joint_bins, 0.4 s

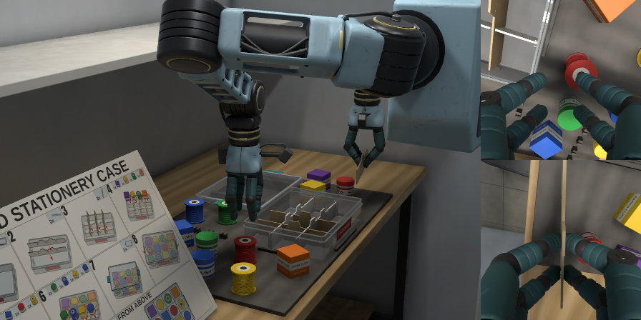R joints 74 80 -97 139 71 -77 44, 308 -255 116, 0 0 -100, 95 30 0, 0, tips 19 -5 130, 19 8 130, -19 7 130, -19 -6 131. L joints 103 40 -125 120 86 -62 11, 379 139 107, -1 -1 -100, -40 92 0, 27, tips 19 21 131, 19 -21 131, -19 -22 131, -19 21 131. Torso joints 729. Base. Camera -291 1129 580, 54 -79 -30, -83 -56 -1

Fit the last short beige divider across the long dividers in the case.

140 93 121 119 132 124 95 0 128 128 128 128 128 128 128 128 128 128 128 128 122 154 128 88 139 127 106 85 128 131 128 128 125 128 128 124 128 128 131 128 129 128 128 128
